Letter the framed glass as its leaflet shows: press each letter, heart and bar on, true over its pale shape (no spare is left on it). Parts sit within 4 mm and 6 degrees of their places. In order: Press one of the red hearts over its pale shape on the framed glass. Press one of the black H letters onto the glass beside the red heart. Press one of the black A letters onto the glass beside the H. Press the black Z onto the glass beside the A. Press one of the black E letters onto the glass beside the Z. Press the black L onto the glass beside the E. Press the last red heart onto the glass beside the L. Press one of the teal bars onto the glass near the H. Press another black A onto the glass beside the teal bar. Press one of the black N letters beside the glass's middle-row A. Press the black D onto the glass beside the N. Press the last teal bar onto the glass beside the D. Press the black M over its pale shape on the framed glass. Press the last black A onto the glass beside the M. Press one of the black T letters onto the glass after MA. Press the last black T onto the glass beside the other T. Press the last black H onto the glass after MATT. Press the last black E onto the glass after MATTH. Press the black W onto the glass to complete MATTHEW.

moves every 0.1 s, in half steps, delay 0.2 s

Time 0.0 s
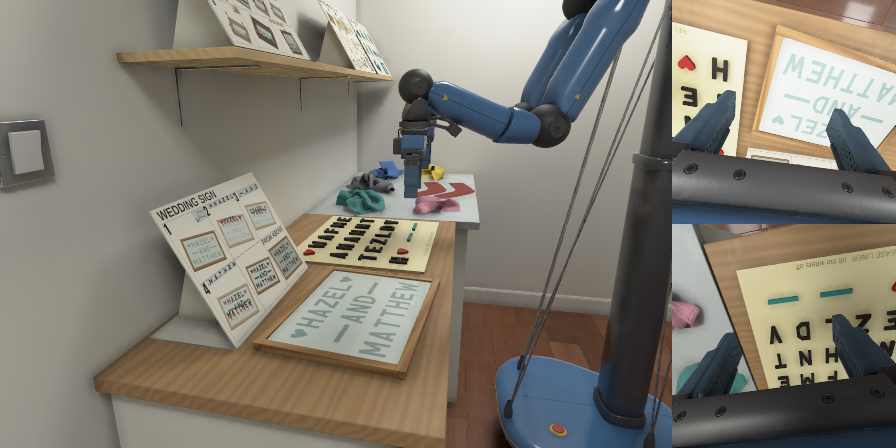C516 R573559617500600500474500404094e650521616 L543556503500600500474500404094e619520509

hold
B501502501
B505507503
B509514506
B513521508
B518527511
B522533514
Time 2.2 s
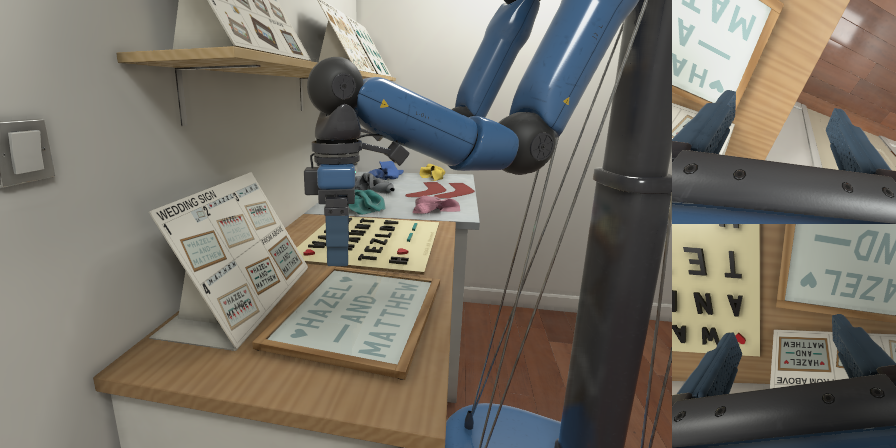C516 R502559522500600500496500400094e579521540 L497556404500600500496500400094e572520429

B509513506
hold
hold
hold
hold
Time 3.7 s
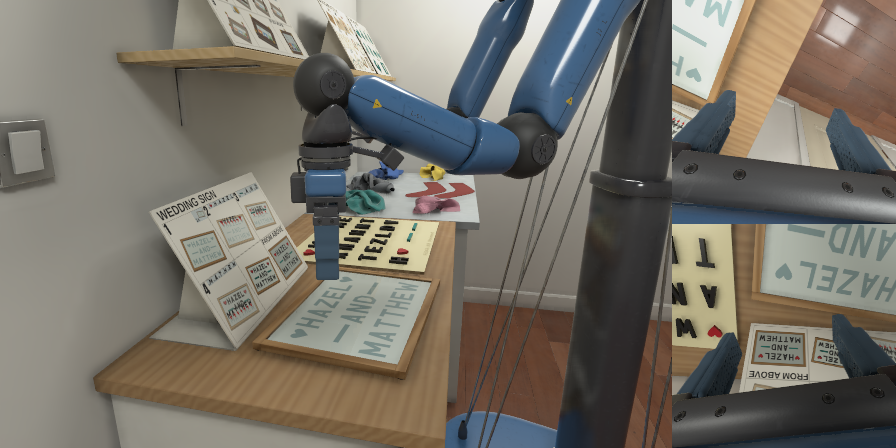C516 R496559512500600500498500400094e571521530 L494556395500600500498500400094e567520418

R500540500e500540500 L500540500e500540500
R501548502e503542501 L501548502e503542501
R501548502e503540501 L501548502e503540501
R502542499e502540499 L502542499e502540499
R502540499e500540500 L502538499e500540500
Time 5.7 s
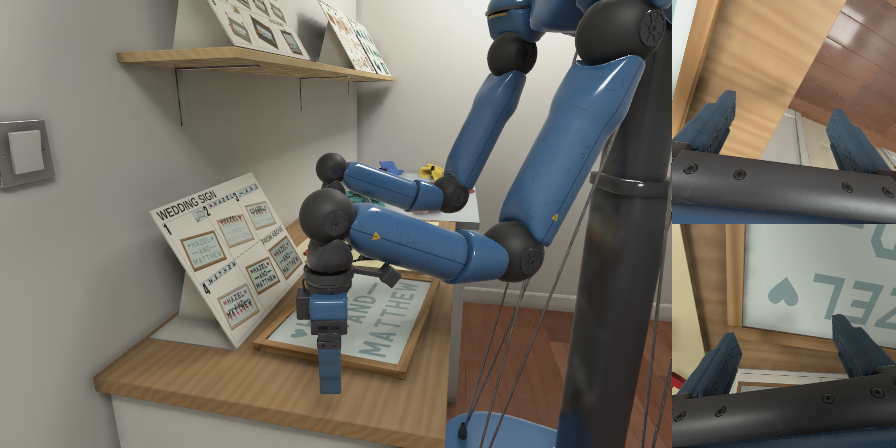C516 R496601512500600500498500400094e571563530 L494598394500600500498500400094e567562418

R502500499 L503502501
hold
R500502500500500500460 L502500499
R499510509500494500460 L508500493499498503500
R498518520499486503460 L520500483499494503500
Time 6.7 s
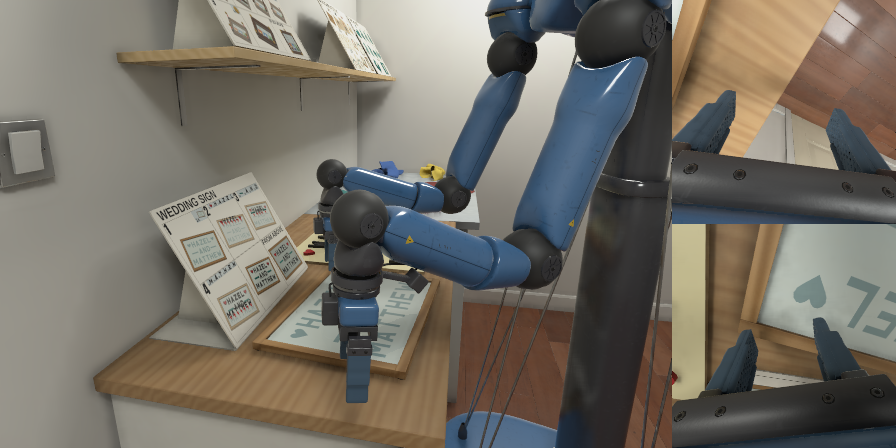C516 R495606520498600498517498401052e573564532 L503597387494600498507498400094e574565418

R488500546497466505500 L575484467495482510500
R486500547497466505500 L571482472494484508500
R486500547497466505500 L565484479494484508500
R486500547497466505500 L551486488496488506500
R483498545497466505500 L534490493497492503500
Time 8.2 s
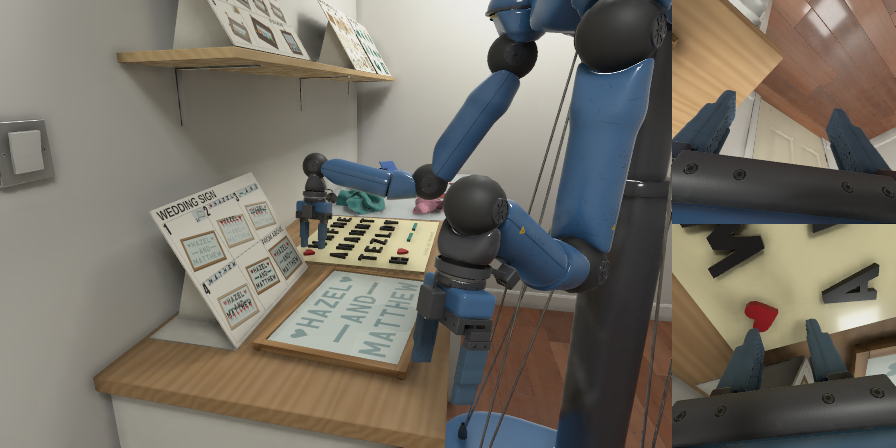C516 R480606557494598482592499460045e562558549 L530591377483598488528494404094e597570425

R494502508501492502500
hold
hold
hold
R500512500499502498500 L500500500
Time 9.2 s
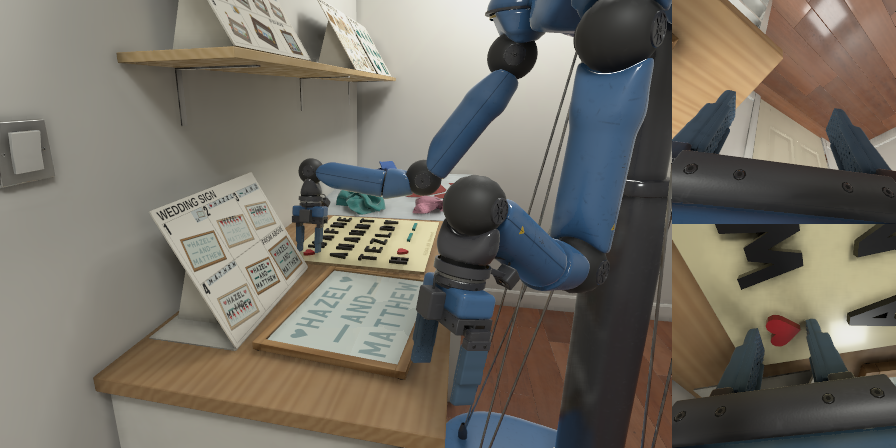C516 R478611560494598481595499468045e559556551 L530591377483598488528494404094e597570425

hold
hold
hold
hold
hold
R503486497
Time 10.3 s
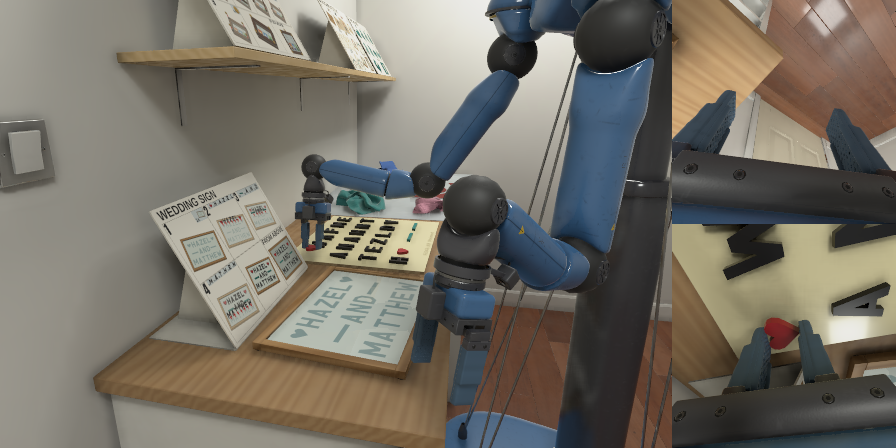C516 R481607557494598481595500468031e561558550 L530591377483598488528494404094e597570425

R554500415
R546500409500502500500
R533500403
R519500399
R504500398497500499500
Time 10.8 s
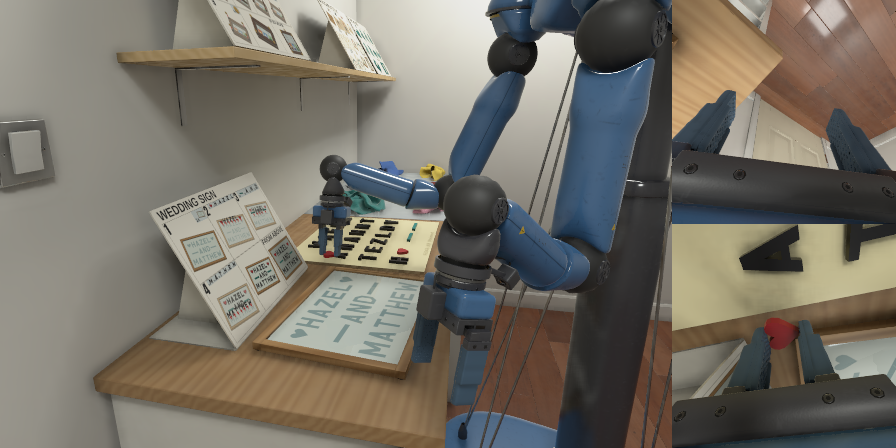C516 R494606536493598482594500467031e575565541 L530591377483598488528494404094e597570425

R493500397497502499500
R483500398
R476500401
R470500402
R466498402498502501500
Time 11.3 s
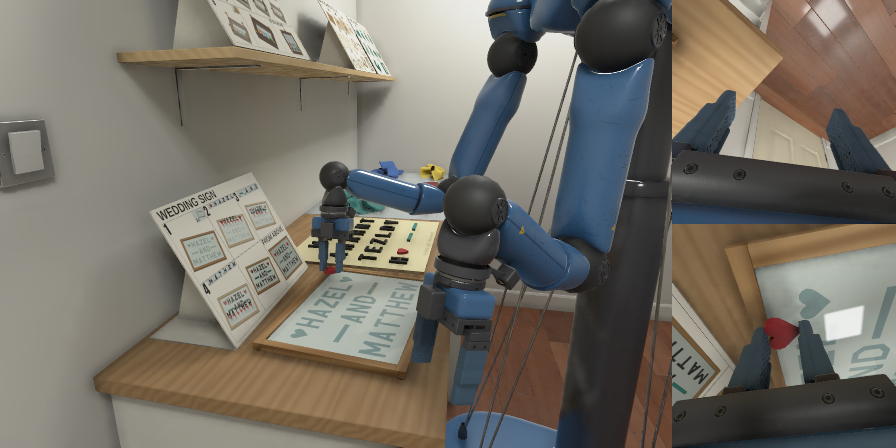C516 R493606507494598482594499466031e575565533 L530591377483598488528493404094e597570425

R462498403
R462498403
R464498402501502502500
R468498403
R472498402
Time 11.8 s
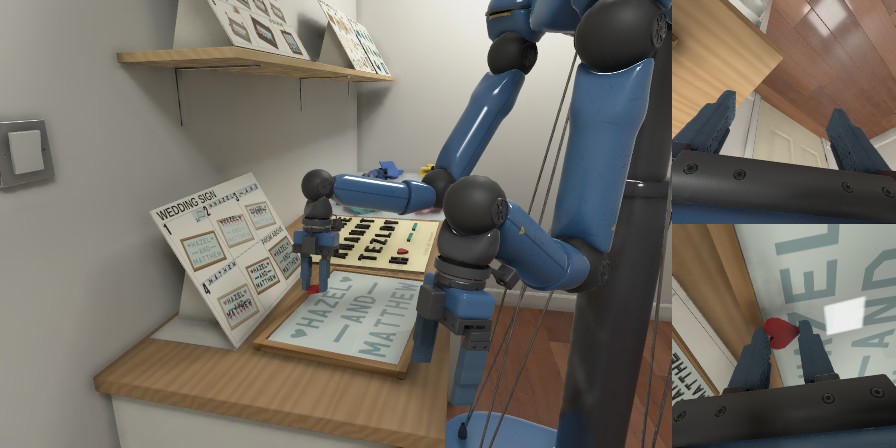C516 R484606480494598481594499465031e563557522 L530591377483598488528493404094e597570425

R476498403498502501500
R486502406
R493504414
R498506435
R503504457
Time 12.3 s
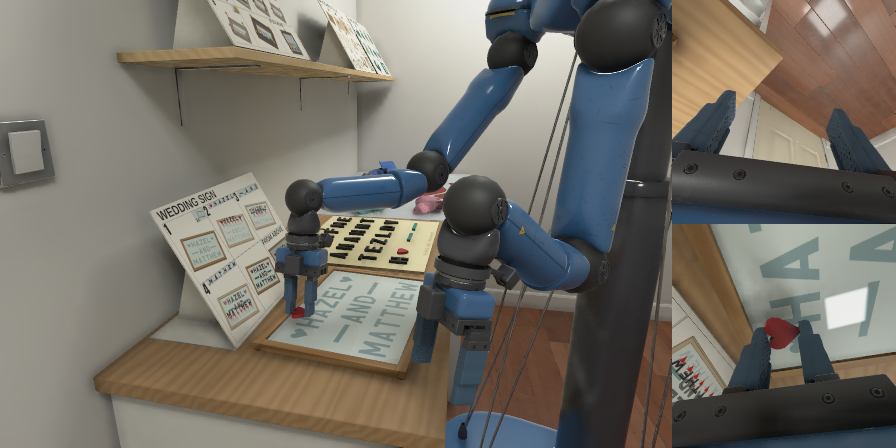C516 R478607453493598482593499464031e551544506 L530591377483598488528493404094e597570425

R502502480
R501500496
hold
hold
R499508503
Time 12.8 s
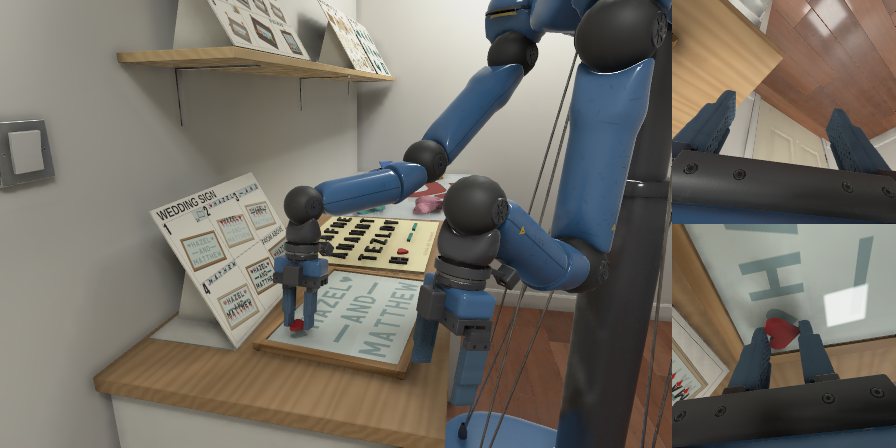C516 R478608445493598481593500464031e548537499 L530591377483598488528494404094e597570425

R501518502
R500518500
R500514500
hold
hold
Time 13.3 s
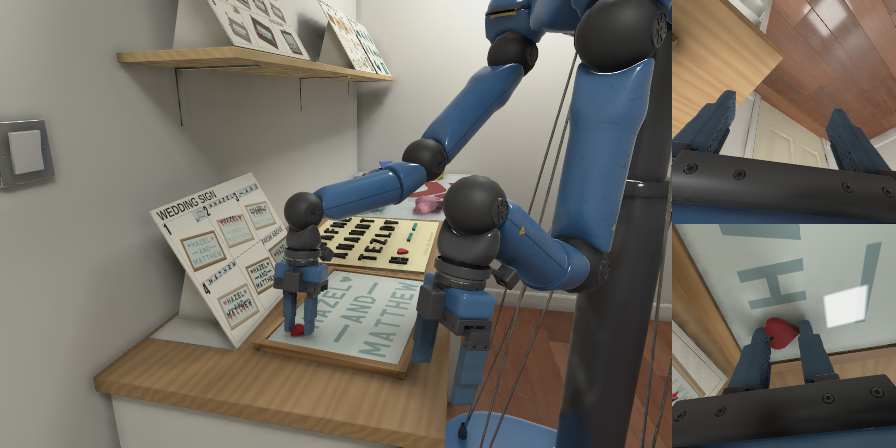C516 R478611445493598481593499464031e548536499 L530591377483598488528494404094e597570425

R497504499
R499502498500500500512
R499500498
hold
hold
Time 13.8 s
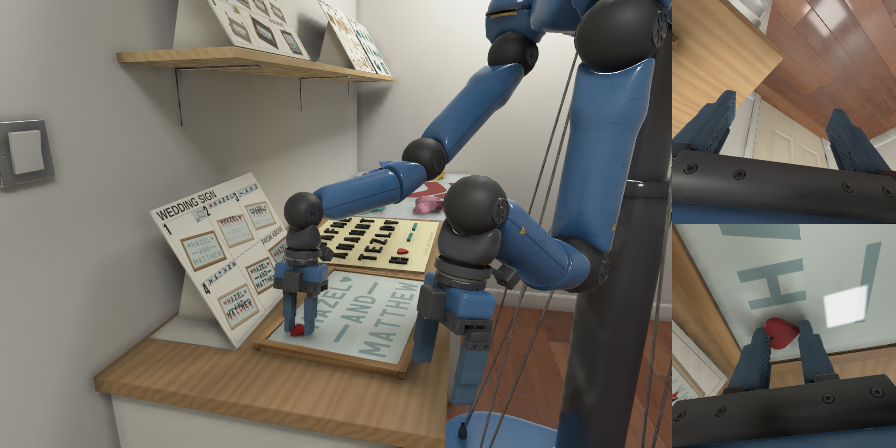C516 R478611445493598481593499464033e547536499 L530591377483598488528494404094e597570425

hold
R501498502
hold
hold
hold
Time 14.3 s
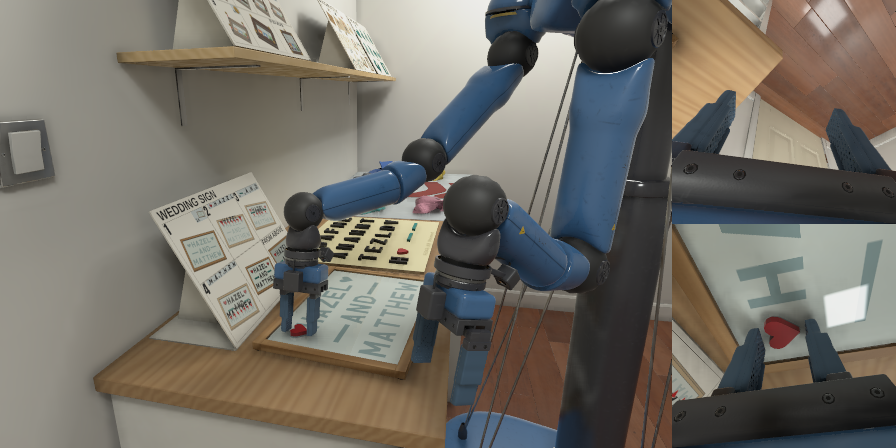C516 R478611445493598481593500464043e547536499 L530591377483598488528494404094e597570425

R501488502
R502476506
R506476523
R511486545502500499520
R517494572504500499500
R522498594
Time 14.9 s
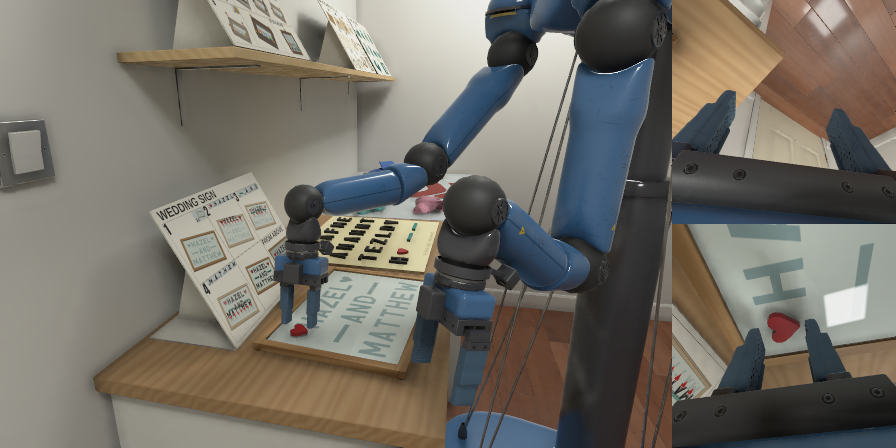C516 R479607447493598481593500464043e550540501 L530591377483598488528494404094e597570425

R526500603504498499500
R524502606504498499500
R525502608504498499500
R527502607506498498500
R525502608
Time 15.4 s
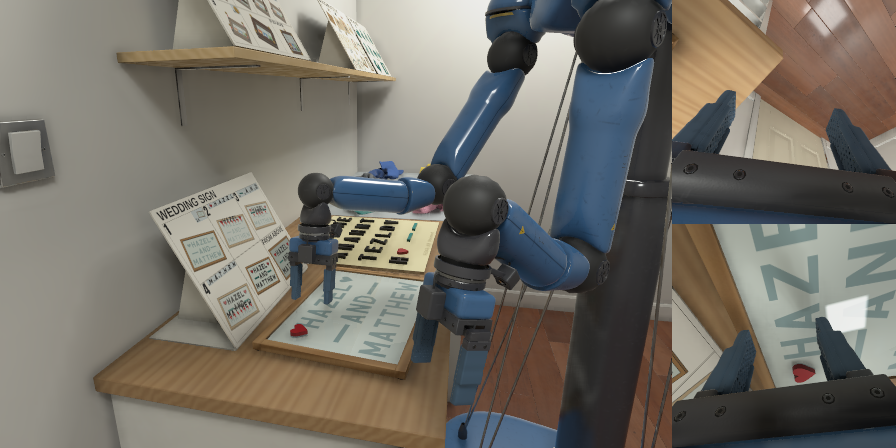C516 R484606472494598484593500464063e560554516 L530591377483598488528494404094e597570425

R525502608505500496500
R525500608
R525500608504498499500
R525502608506498498500
R525502608506498498500
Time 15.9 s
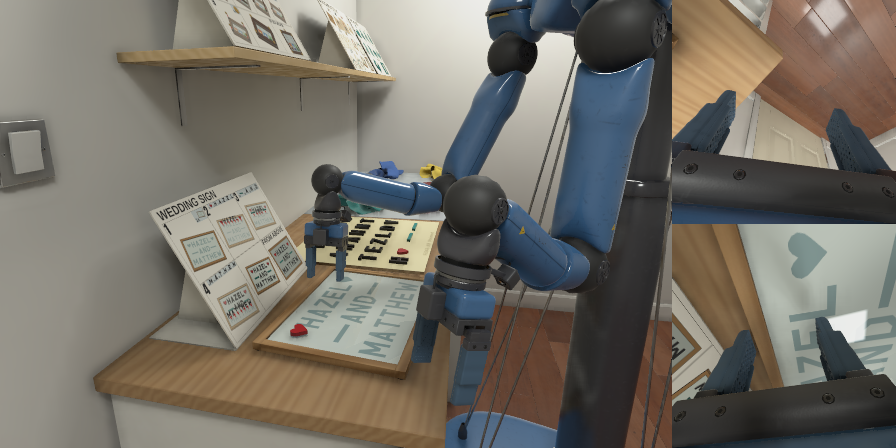C516 R491606502495599487594500465063e570562529 L530591377483598488528494404094e597570425

R525500608506500498500
R525500608506500498500
R525500608504498499500
R524500606504498499500
R526500605506500498500
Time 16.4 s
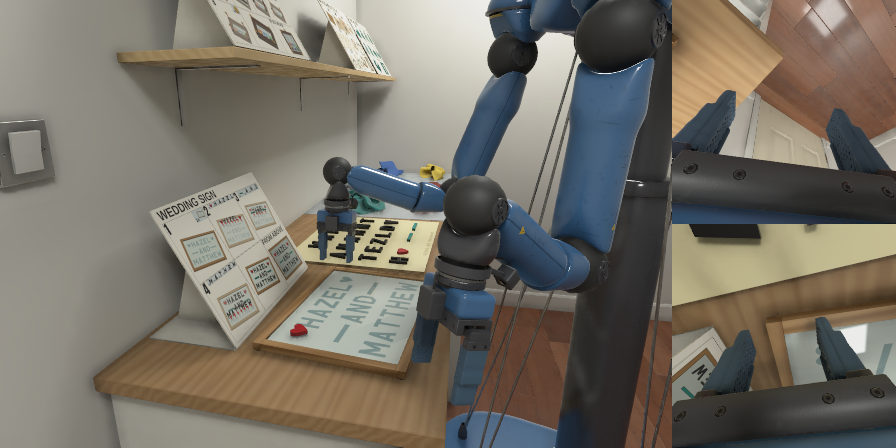C516 R498606531497600491594500466063e578566538 L530591377483598488528494404094e597570425

R525500608506500498500
R525500608506498498500
R525500608
R524500606504498499500
R524500606506498498500
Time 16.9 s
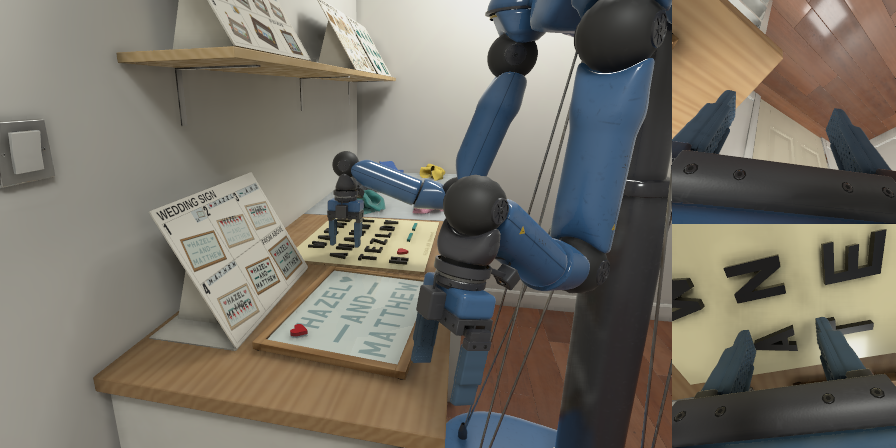C516 R505606561498600494595500468063e582567545 L530591377483598488528494404094e597570425

R525500608506500498500
R524500606506500498500
R522502600
R519506591504498501500
R516508568
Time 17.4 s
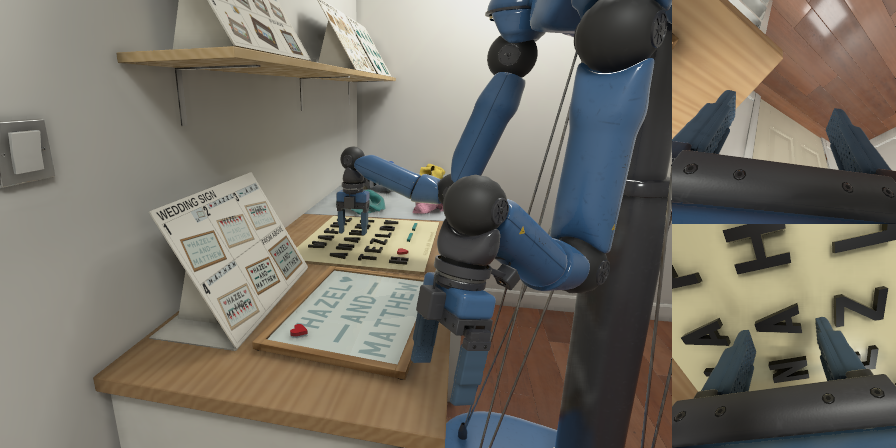C516 R512606591499600498595500469063e580566554 L530591377483598488528494404094e597570425

R511506545504500499500
R505502522
hold
hold
hold
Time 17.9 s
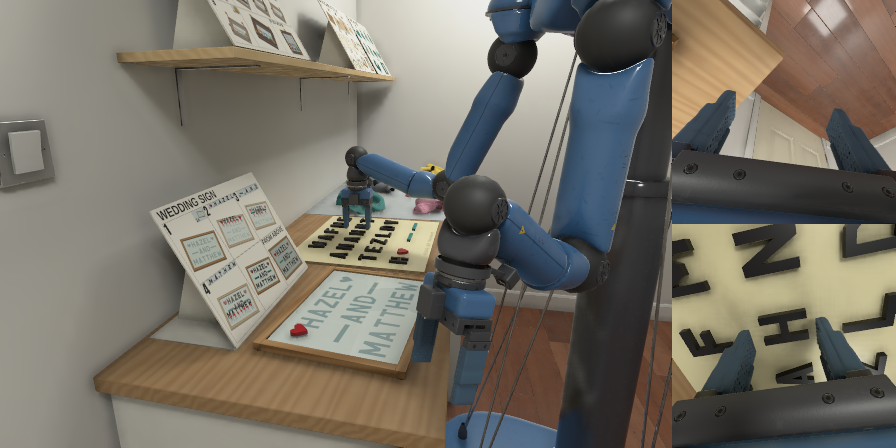C516 R516608607500600500595500469063e579564560 L530591377483598488528494404094e597570425

hold
R500512500
R499522498
R499520498
R500514500500500500476
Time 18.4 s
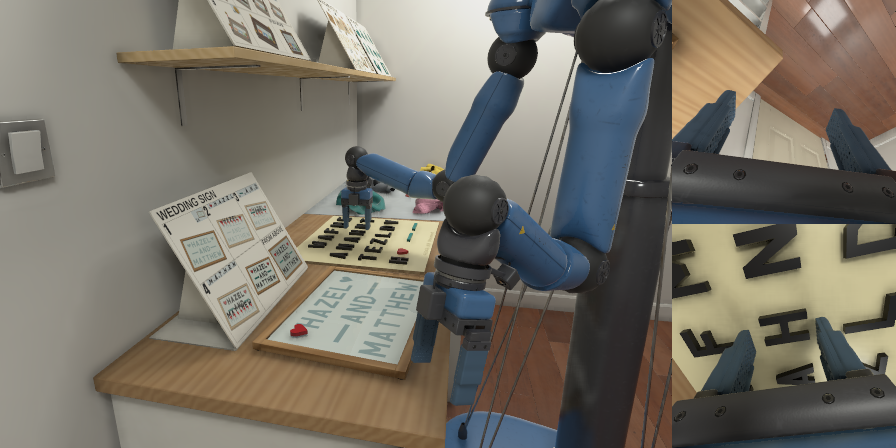C516 R516609607500600500595500469063e579564559 L530591377483598488528494404094e597570425

R500508500
hold
hold
hold
hold
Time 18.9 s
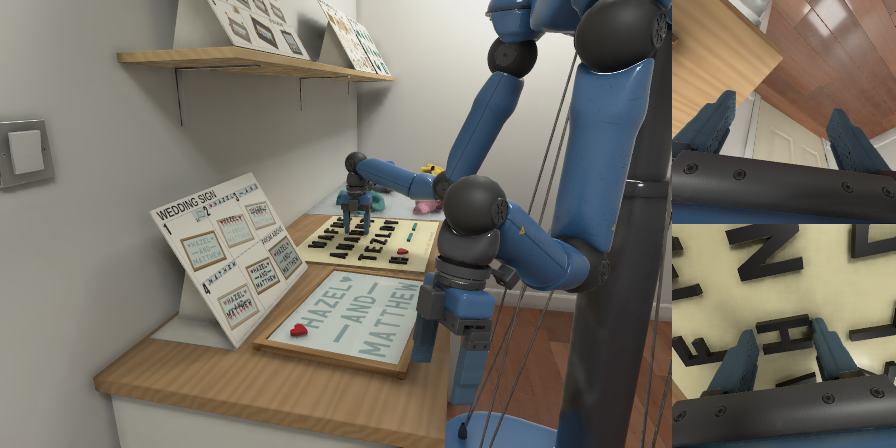C516 R516612607500600500595500469050e579564559 L530591377483598488528494404094e597570425

hold
R499486496
R496474489
R493470473
R491474454
R485486429
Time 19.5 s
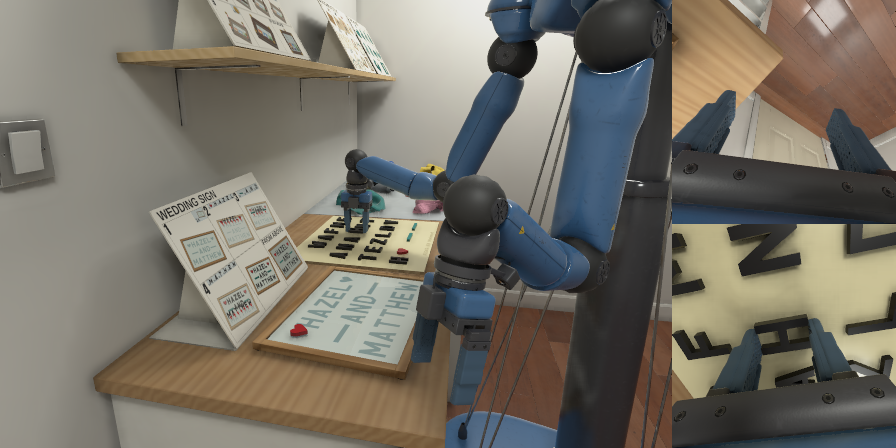C516 R515609606500600500595501469049e579564559 L530591377483598488528494404094e597570425

R480496408
R477500398
R476500394498502501500
R478500394
R478500394498502501500
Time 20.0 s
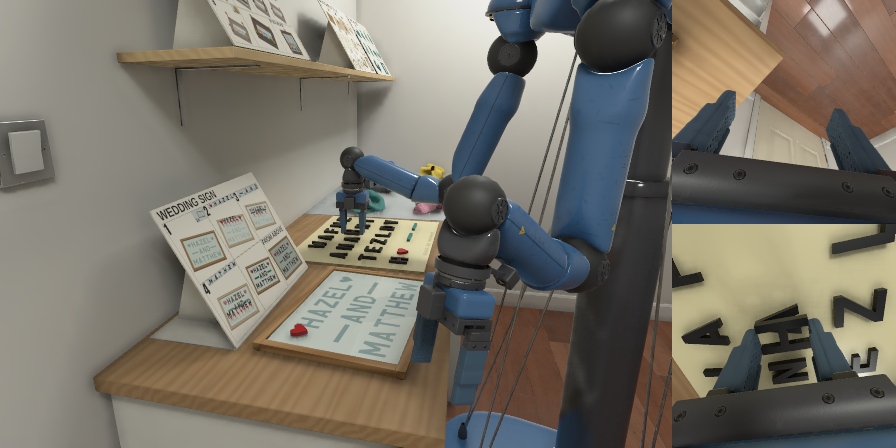C516 R511606585500600501595500469049e581566551 L530591377483598488528494404094e597570425

R476500394
R476500394
R476500394
R476500394498502501500
R476500394
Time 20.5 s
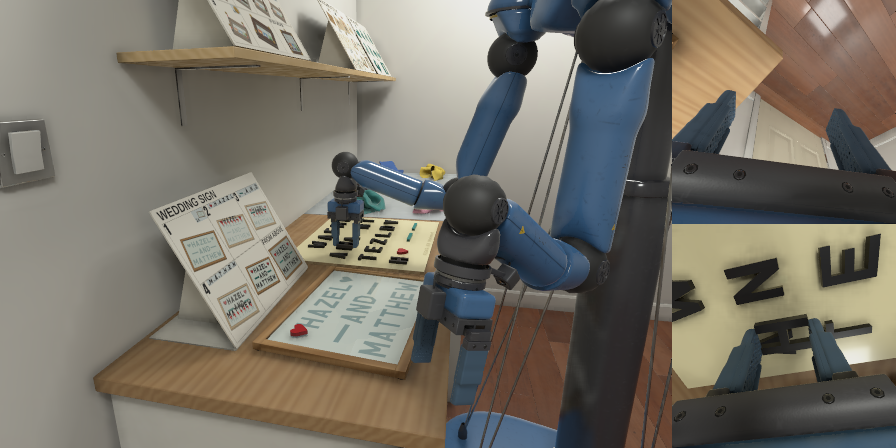C516 R504606555500600501595501468049e581567543 L530591377483598488528493404094e597570425

R476498394
R476498394500502500500
R476498394
R476500394
R476500394
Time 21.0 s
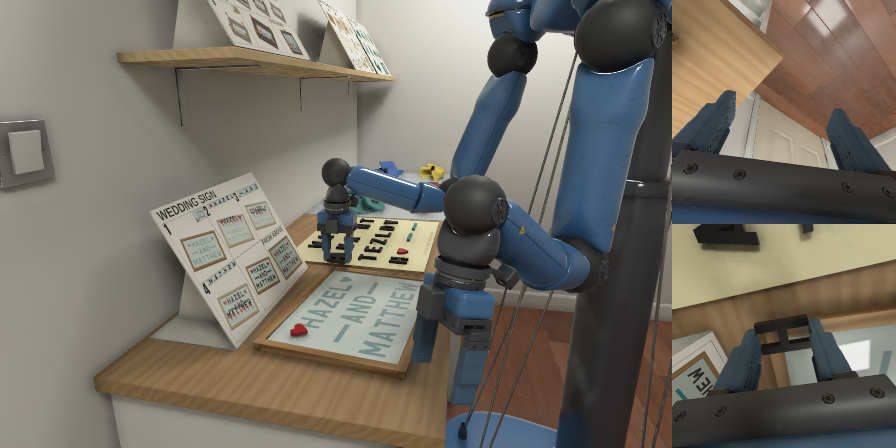C516 R498606526500600501594501466049e575565535 L530591377483598488528493404094e597570425

R476498394498502501500
R476498394
R476498394
R476498394
R476498394498502501500
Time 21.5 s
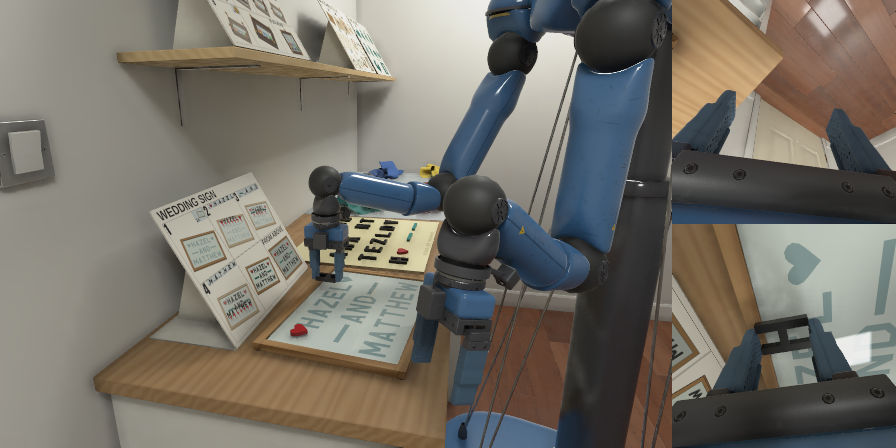C516 R491606496500600501594500465049e566559523 L530591377483598488528493404094e597570425

R476500394
R478502400
R479506412
R484508434
R490506457498502501500
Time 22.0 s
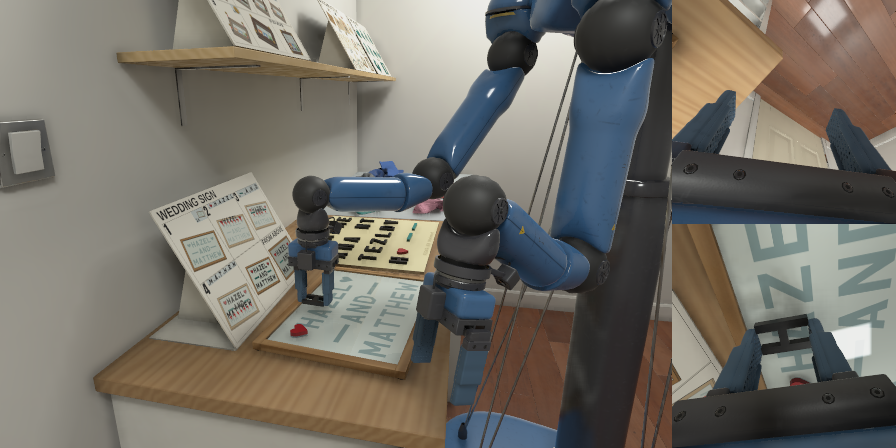C516 R485607467500600500593500464049e554547507 L530591377483598488528493404094e597570425

R496504480
hold
hold
hold
R500508500
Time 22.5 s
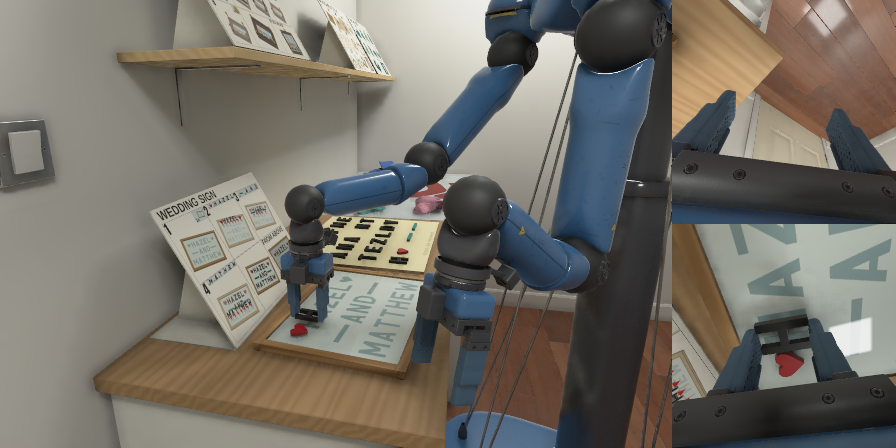C516 R483608456500600500593500463049e549538500 L530591377483598488528494404094e597570425

R500516500
R500516500
R500514500
R500508500
hold
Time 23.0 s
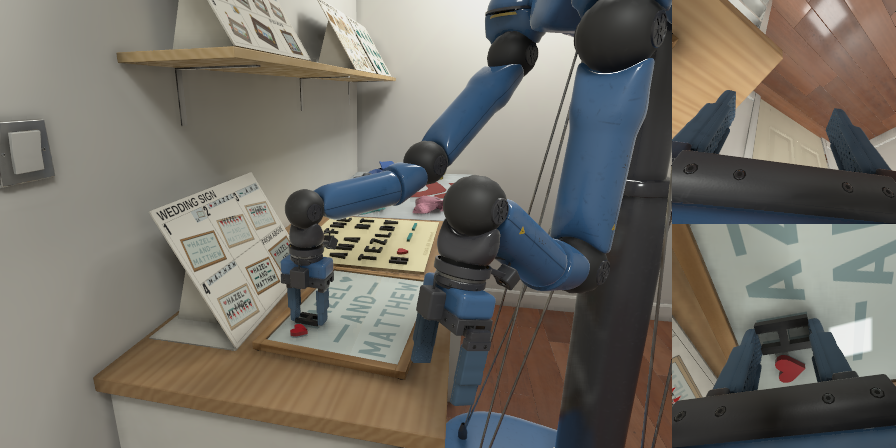C516 R483611456500600500593500463049e548538500 L530591377483598488528494404094e597570425

R501504502
R501500502500500500514
hold
hold
hold
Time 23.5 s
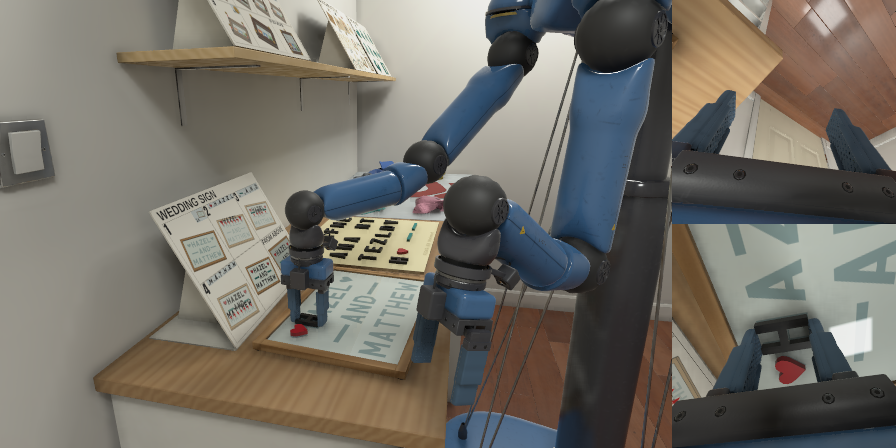C516 R483611456500600500593500463049e548538500 L530591377483598488528494404094e597570425

R500498500
hold
hold
hold
R501486502
R503474508
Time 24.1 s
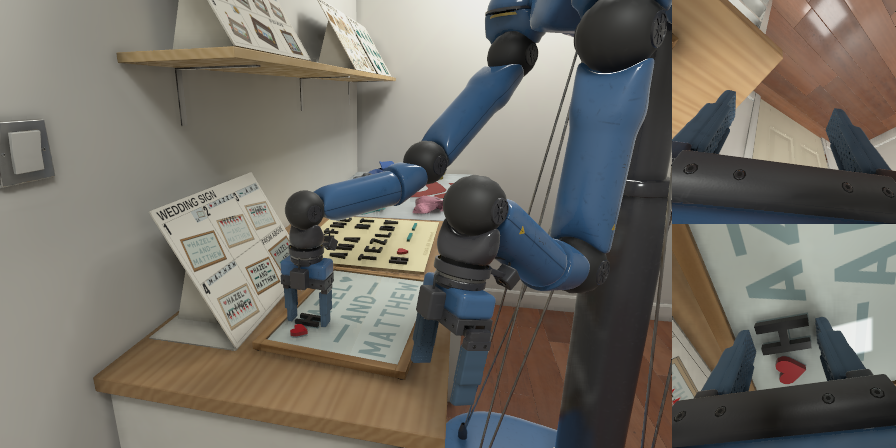C516 R482611456500600500593500463063e548538500 L530591377483598488528494404094e597570425

R504476524
R504484545500498500500
R507492571
R510498594
R514500605
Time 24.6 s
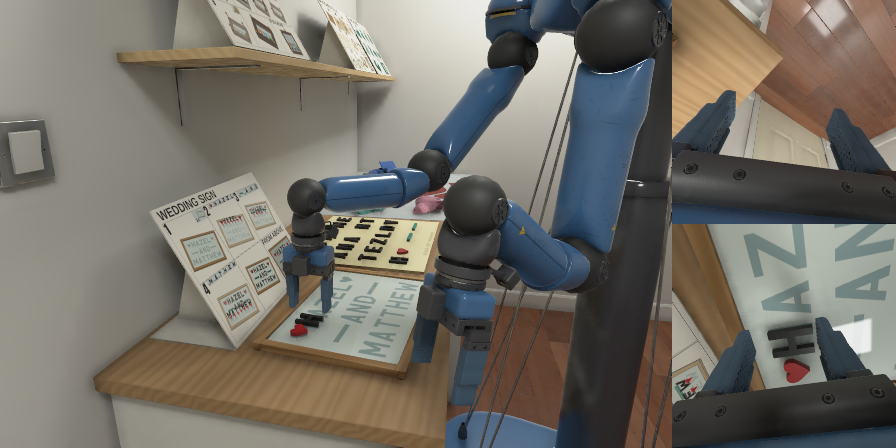C516 R483606464499600500593500464063e551543504 L530591377483598488528494404094e597570425

R517500608502498499500
R519500608
R519502608
R519502608500498500500
R520500607
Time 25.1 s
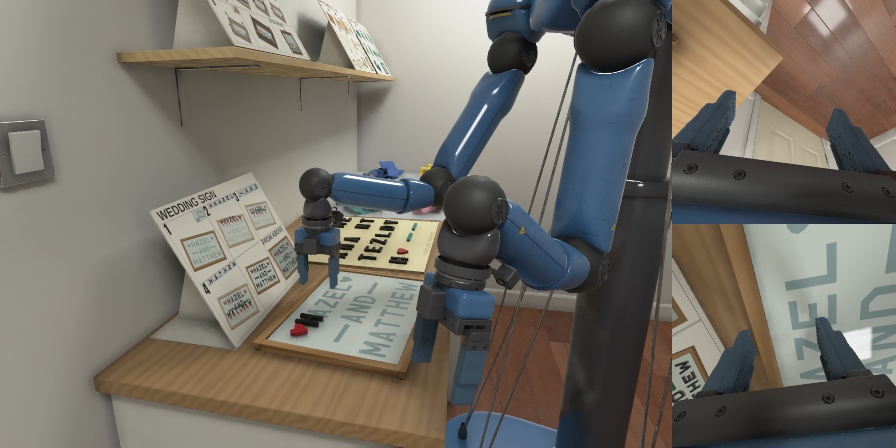C516 R487606493499600500594501465063e561556520 L530591377483598488528494404094e597570425

R520500607502498499500
R519500608
R517500608
R517500608
R514500607502498499500
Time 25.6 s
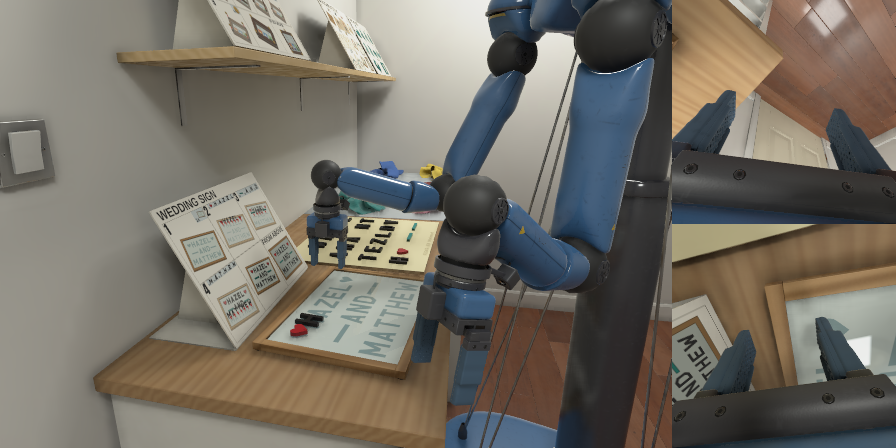C516 R493606523499600500594501466063e570563532 L530591377483598488528494404094e597570425

R510500606
R507500609
R504500608500498500500
R500500608
R496500609
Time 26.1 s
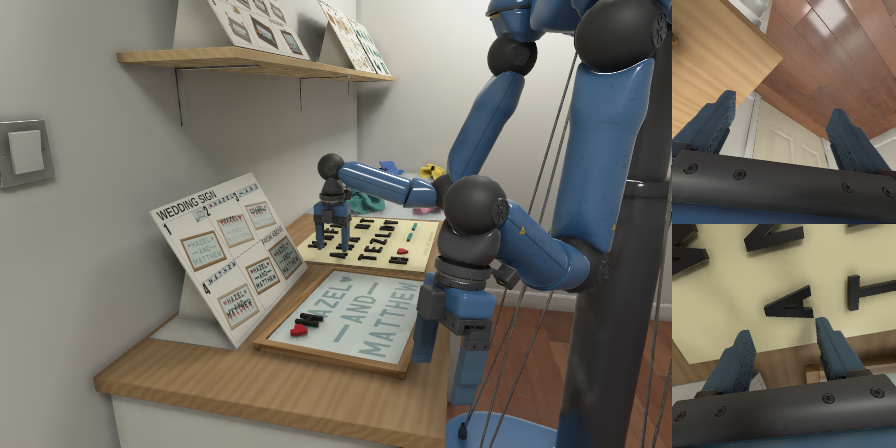C516 R496606553500600500595500468063e573564542 L530591377483598488528494404094e597570425

R489498609502498499500
R484500606
R480502599
R479504589
R482506567
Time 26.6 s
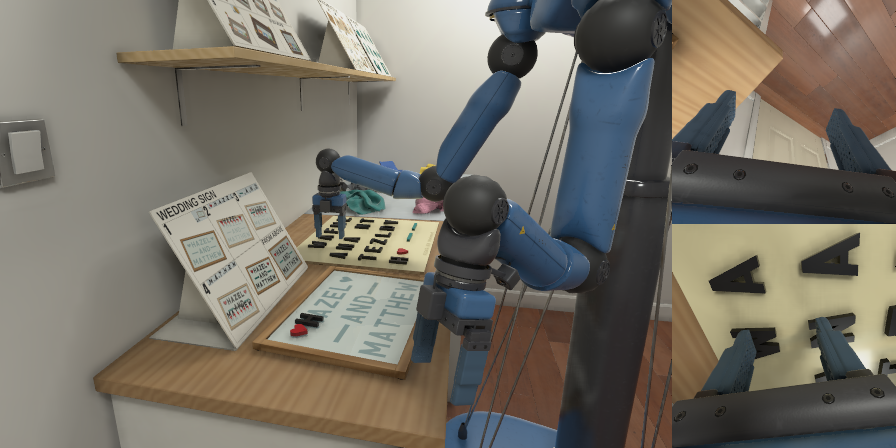C516 R493606583500600500595500469063e568561553 L530591377483598488528494404094e597570425

R487506542
R494502519
hold
R500500500
hold
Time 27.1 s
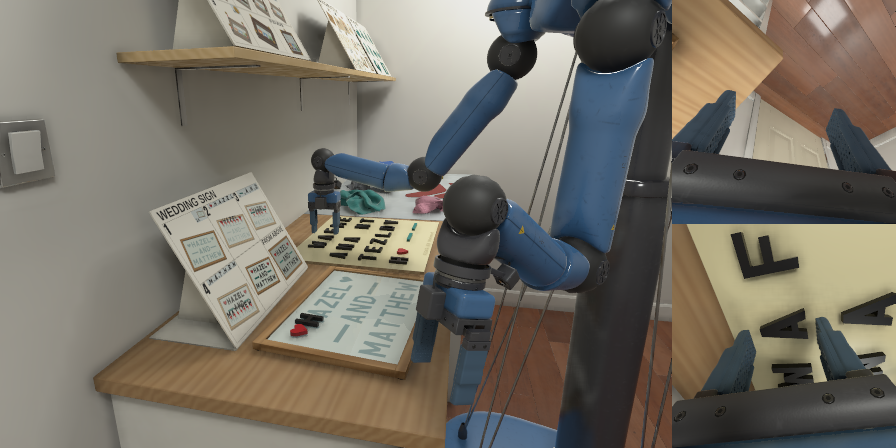C516 R490608596500600500595500469063e561555561 L530591377483598488528494404094e597570425

R500502500500498500500
R498512501
R497520499
R497518499
R500514500500500500476
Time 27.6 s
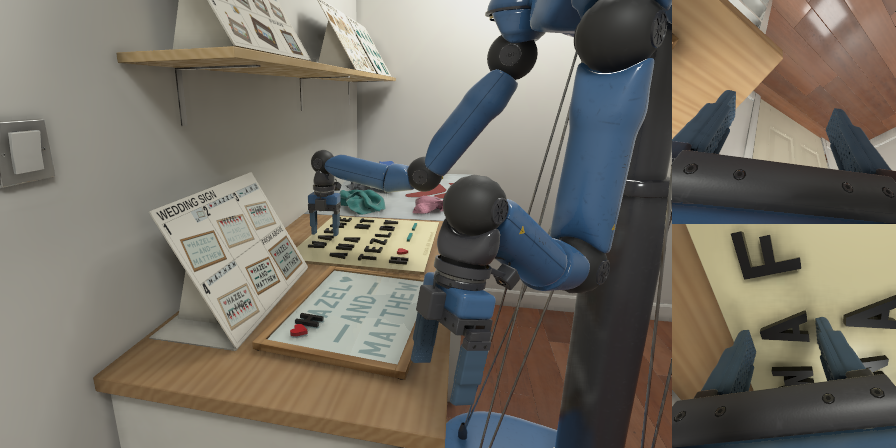C516 R489610596500600500595500470063e561555561 L530591377483598488528494404094e597570425

hold
R502502499
R500502500
hold
hold
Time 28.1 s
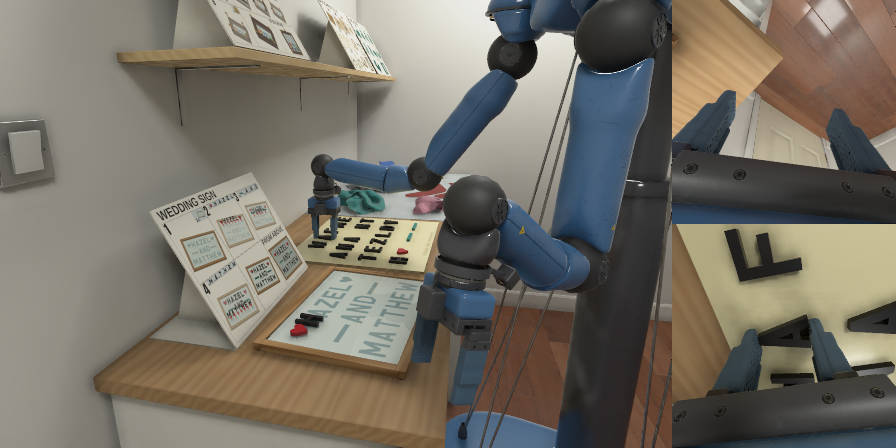C516 R489612596500600500595500470049e561555561 L530591377483598488528494404094e597570425

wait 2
R501488496
R503474489
R508470472
R512474454
R515486430
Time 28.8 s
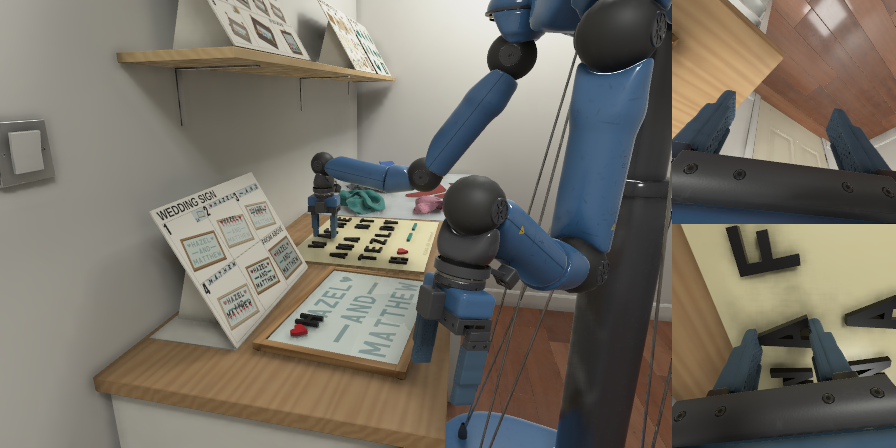C516 R489610595500600500595500470049e562556560 L530591377483598488528494404094e597570425

R516496408500502500500
R516500396
R515500392
R511500391
R509500392497502499500
